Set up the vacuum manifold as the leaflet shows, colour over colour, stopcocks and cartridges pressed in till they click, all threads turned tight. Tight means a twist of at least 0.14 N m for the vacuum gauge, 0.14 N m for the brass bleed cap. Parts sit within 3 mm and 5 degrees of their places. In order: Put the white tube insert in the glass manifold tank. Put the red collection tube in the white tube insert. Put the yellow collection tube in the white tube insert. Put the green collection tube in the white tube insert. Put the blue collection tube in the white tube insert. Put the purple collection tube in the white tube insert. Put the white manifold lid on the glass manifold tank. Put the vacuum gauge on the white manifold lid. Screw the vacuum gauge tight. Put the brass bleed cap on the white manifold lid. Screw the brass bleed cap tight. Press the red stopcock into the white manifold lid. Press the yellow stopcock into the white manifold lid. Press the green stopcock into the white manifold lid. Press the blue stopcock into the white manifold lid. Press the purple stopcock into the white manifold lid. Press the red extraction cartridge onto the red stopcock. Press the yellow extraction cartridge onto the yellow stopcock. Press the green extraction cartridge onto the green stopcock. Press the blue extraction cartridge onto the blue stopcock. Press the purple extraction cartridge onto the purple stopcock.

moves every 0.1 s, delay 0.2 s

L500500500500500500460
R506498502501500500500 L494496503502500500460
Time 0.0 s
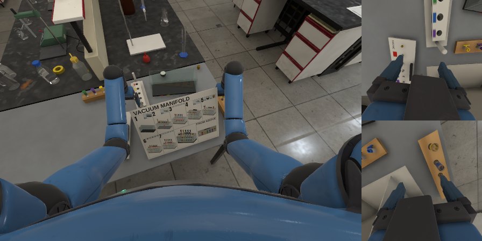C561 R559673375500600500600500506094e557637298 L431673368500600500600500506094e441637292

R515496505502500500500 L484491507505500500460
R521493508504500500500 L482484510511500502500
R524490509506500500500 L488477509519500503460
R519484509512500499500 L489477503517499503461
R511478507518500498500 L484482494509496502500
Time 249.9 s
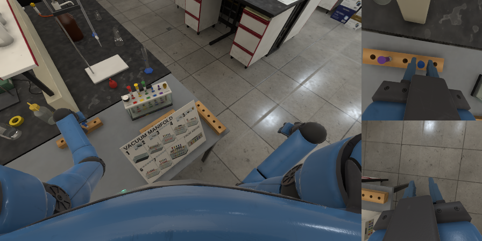C561 R630667324528588539581501442036e560652253 L353700357474590535580500560029e420641275

L500502500500500499500
hold
hold
L500500500500500500470
hold
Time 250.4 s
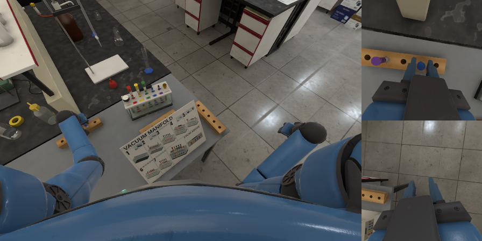C561 R630667324528588539581501442036e560652253 L353704357474590535580500560029e419640276

hold
hold
hold
hold
L501497499
L501484499
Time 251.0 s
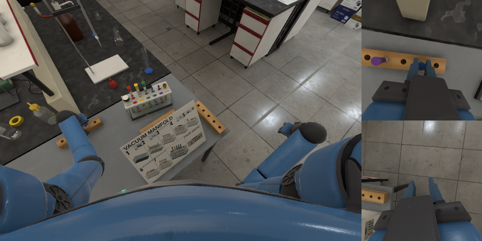C561 R630667324528588539581501442036e560652253 L353704357474590535580500560019e419640276

L500468500
L502452501500501500500
L506442503500502500500
L515442507499505500500
L524446512499509500500
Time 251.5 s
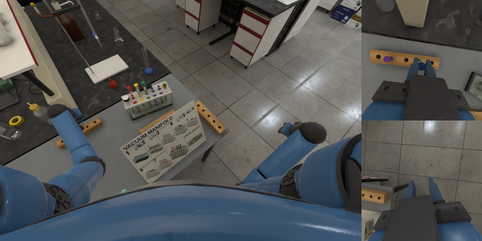C561 R630667324528588539581501442036e560652253 L354688357474590535581500559019e420641275

L535452517500512500500
L545458521500515499500
L551464524500517499500
L555469525500519500500
L557474526500520500500
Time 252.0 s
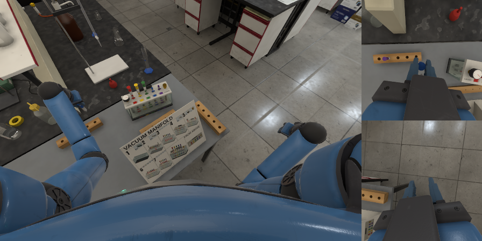C561 R630667324528588539581501442036e560652253 L372661365482590540591500541019e422640280

L558476527500520500500
L559477527500520500500
L558478526500520499500
L558478526500520499500
L559478525500520500500
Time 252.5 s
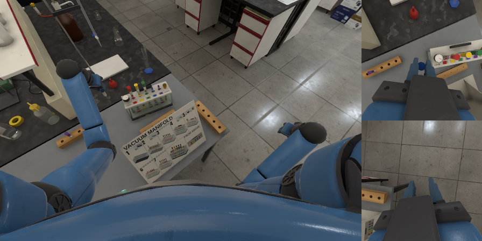C561 R630667324528588539581501442036e560652253 L404647380497590543600501504019e428636289

L559479525500520500500
L558481525500520499500
L558487525500519499500
L555496524500518500500
L547509520501516500500
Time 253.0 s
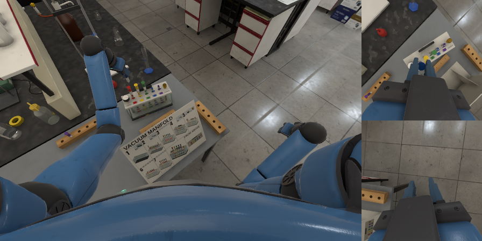C561 R630667324528588539581501442036e560652253 L436635394514590541594500466019e437628303

L538522515501513500500
L526535511501509500500
L515543507500506499500
L507540503500503499500
L501530500
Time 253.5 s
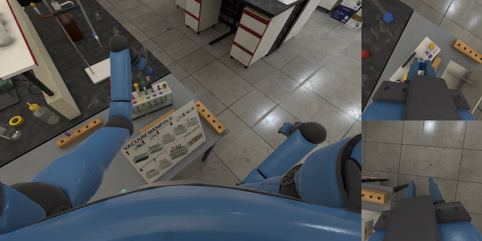C561 R630667324528588539581501442036e560652253 L458647403524590536583500444019e445623308

L499518499
L499508500
hold
hold
hold
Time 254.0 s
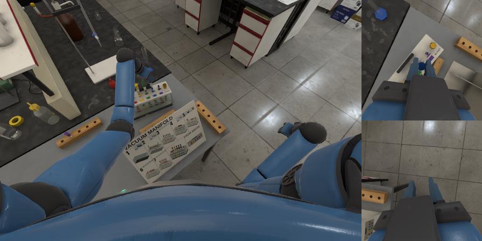C561 R630667324528588539581501442036e560652253 L459658404525590536582500443019e446626306

L499503500
L499507500499500500500
L500509500
L500511500
L500515500
L499518500
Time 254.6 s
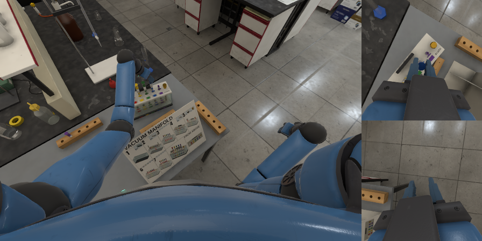C561 R630667324528588539581501442036e560652254 L459660404525590535582499443019e446626306

L500512501
L499508500
L499505500
L499503499
L499502499
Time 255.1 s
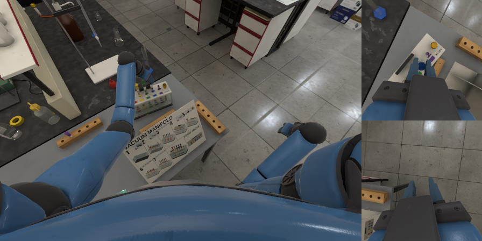C561 R630667325528588540581501442036e560652254 L459662405525590536582500443019e446626306

hold
hold
L500500500500500500500
hold
hold
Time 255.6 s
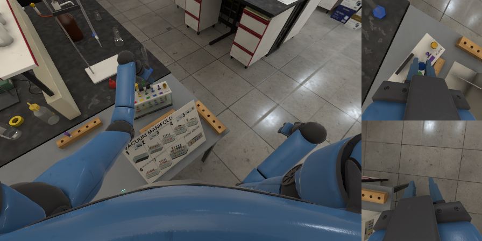C561 R630667324528588539581501442036e560652254 L459662404525590535582500443019e446626306

hold
L500500500500500500510
hold
hold
hold
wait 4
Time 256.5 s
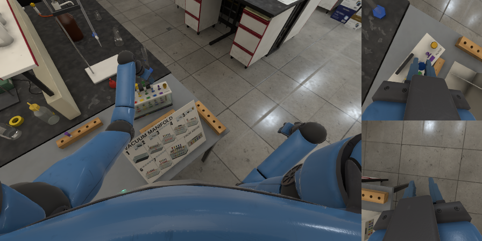C561 R630667324528588539581501442036e560652253 L459662404525590535582499443019e446626306

L500494499
L499481499
L497471498
L491469496500498500500
L480474490499494500500
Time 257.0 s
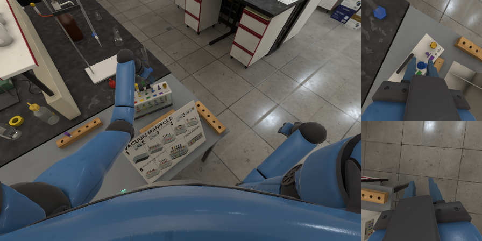C561 R630667324528588539581501442036e560652253 L459658404525590535582499443029e446626306

L463486482499489500500
L450498475500486500500
L443507472500484500500
L442513471500484500500
L442517471500484500500
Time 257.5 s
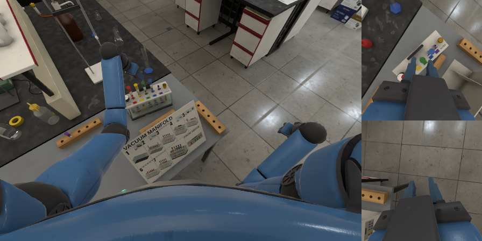C561 R629668324528588539581501442036e560652253 L443647396520590538590499456029e440629302

L443518471500483500500
L443518472500483501500
L443518471499484501500
L442518471499484500500
L442518471500483500500
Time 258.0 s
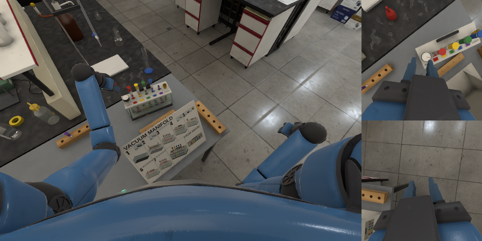C561 R630667324528588539581501442036e560652253 L411656380506590543599499487029e431638287

L442518471500483501500
L443518471500484501500
L443518470500484500500
L443518470500484500500
L443519471500483501500
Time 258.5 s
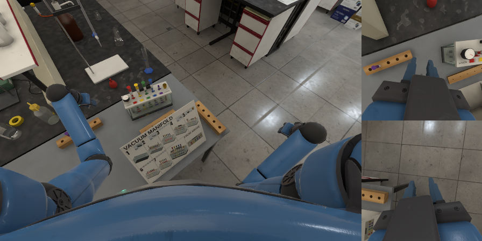C561 R630667324528588539581501442036e560652254 L379666364493590543598499518029e424642277

L444521471499483501500
L445524471499484501500
L448528473500485501500
L456533478500488501500
L467535483500491500500
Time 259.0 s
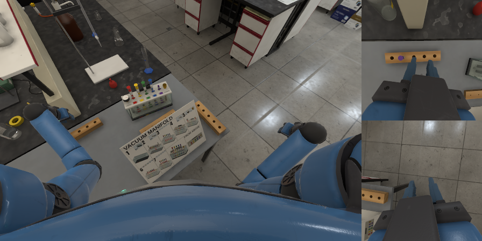C561 R630667324528588539581501442036e560652253 L347678348480590538588500548029e416641272

L483532491500495500500
L495523498500498501500
L500513501
L501505501
hold
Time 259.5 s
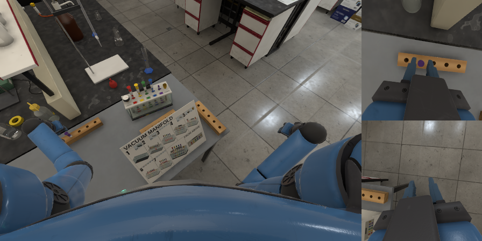C561 R630667324528588539581501442036e560652253 L332696340475590534580500560029e411639271

hold
hold
L501507500
L501515500501500501500
L501517500
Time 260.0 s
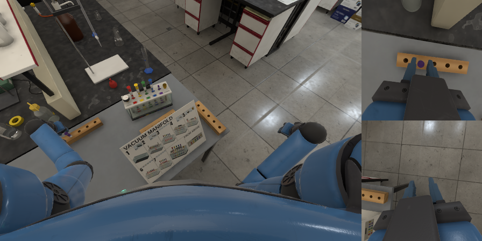C561 R630667324528588539581501442036e560652254 L332697340474590534580500560029e411639271

L500514500
L500508500
L500502500
hold
hold
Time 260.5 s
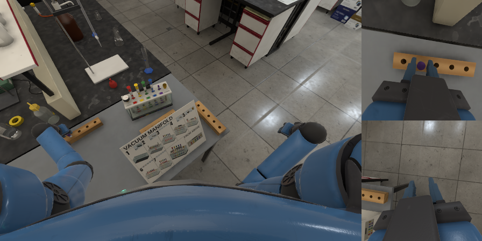C561 R630667324528588539581501442036e560652253 L333704340474590535580500560029e410639271

L500500500500500500470
hold
hold
hold
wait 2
L500491500
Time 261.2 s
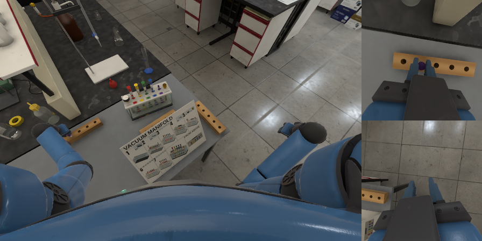C561 R630667324528588539581501442036e560652253 L333704340474590535580500560019e410639271

L500477500
L502465500
L504456502500501500500
L513454507500504500500
L527456514500507499500
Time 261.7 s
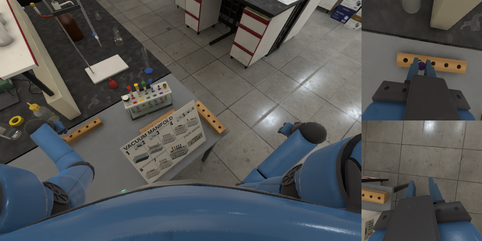C561 R630667324528588539581501442036e560652253 L333695340473590535580500560019e412640270

L539462521499510499500
L547467525499513500500
L551470527500514500500
L553473528500514499500
L554475528500515499500
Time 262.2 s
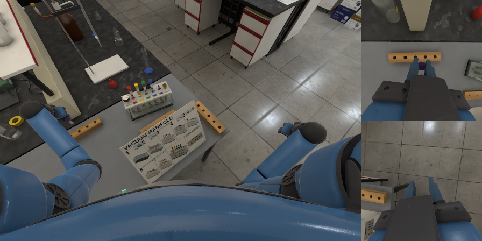C561 R630667324528588539581501442036e560652253 L352671350480590539589501545019e417641272

L554476528500515500500
L554477528500514499500
L555477528500515499500
L555477528500515500500
L555477528500515500500
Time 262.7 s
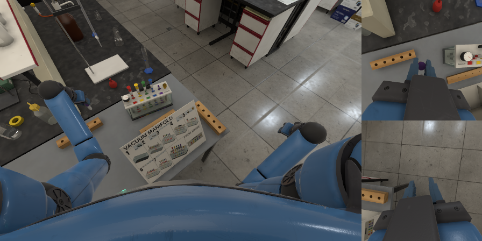C561 R630667324528588539581501442036e560652254 L382657365491590543598500519019e424641279

L554476528500514499500
L554476527500514499500
L554477527500514499500
L554477527500515500500
L553477527500515500500
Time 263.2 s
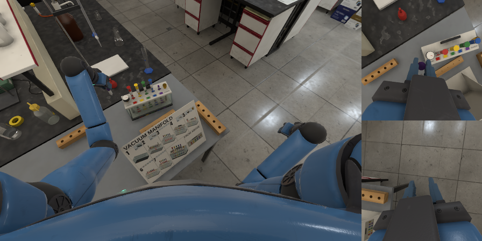C561 R630667324528588539581501442036e560652253 L412644381503590543600500491019e430636291

L554476526500514499500
L554479526501514499500
L554482527501514500500
L552490525500514500500
L547501522500513500500
